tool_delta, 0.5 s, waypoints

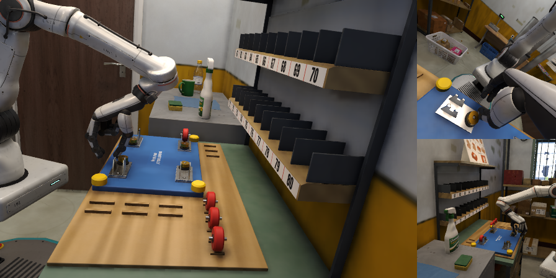R -265 359 857, -4 100 0, -100 -4 -8, 27, tips 24 46 175, 34 94 178, 9 95 178, -14 57 94, -30 56 84. Base. Camera 423, 4 31 95, 99 -12 0

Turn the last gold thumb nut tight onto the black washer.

R536478501499499500511t497489502i500500500m500499500r500500500l500500500 B500500500
